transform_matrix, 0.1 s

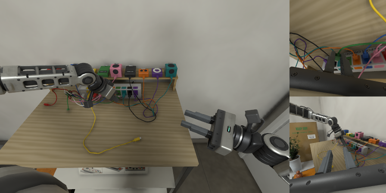R 392 20 193, 4 100 0, 98 -4 19, 29. L 463 359 83, 45 -9 -89, 20 98 0, 15. Base. Head 25 42. Camera 116 35 505, 67 31 -67, 42 -91 0
right matrix: -0.194 0.980 0.044 0.392 0.010 -0.043 0.999 0.020 0.981 0.194 -0.001 0.193; gripper: 0.029
left matrix: -0.871 0.204 0.448 0.463 0.181 0.979 -0.095 0.359 -0.458 -0.002 -0.889 0.083; gripper: 0.015
base: 0.000 0.000 0.000
head: 0.435 0.734

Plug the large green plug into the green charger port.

right matrix: -0.046 0.998 0.044 0.390 0.001 -0.044 0.999 -0.012 0.999 0.046 0.001 0.209
left matrix: -0.885 -0.100 0.455 0.472 -0.090 0.995 0.045 0.365 -0.457 -0.001 -0.889 0.074; gripper: 0.000
